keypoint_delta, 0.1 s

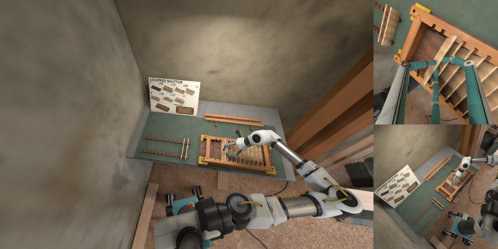R 268 919 326, -43 90 8, 89 44 -12, 17, tips 0 -4 198, 17 11 200, -18 11 200. Base. Camera 998, 0 86 51, 100 1 0

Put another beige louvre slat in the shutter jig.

R496505500513507499487494502t500511496i498492499m502493499 B500500500
